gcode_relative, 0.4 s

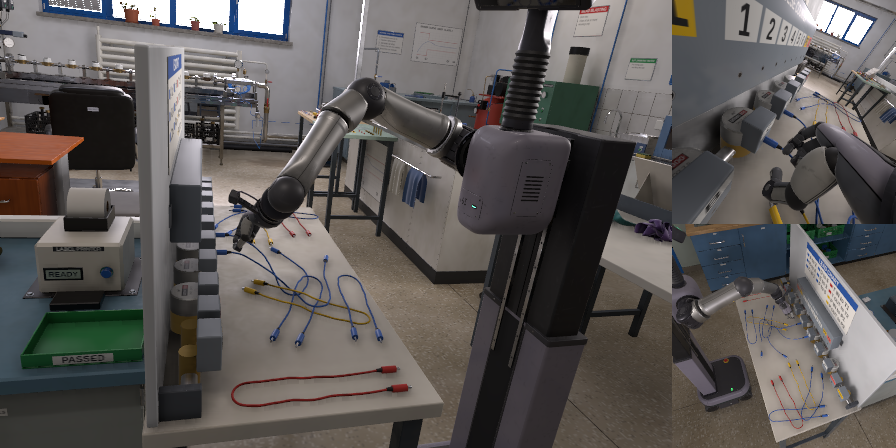R 607 -119 954, 46 -2 -89, -5 -100 0, 12, tips 14 22 90, 14 57 91, 6 37 62, -8 33 55. Base. Camera 682 839 1352, -28 -90 -32, -96 26 10

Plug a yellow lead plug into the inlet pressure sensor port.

G91 G1 X0.0 Y2.6 Z0.6 A-0.1 B0.0 C0.0 S12.8
M100 (base) -3.4 58.1 0.4
